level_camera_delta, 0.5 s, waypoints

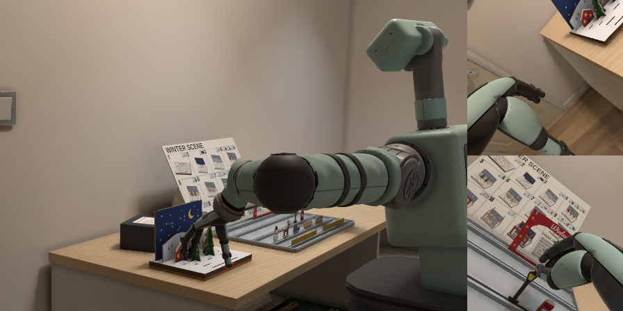R 237 418 2142, -46 88 6, -72 -42 55, 8, tips 17 45 99, 18 67 106, 3 65 106. L -38 384 1312, 0 100 0, 85 0 -53, 81, tips 13 10 103, 18 -89 104, 3 -90 105. Base. Camera 508, 0 13 99, 100 -4 0

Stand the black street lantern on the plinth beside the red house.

R500529500500500500499t500500500i500499500m500500500 L500500500500500500500 B500500500
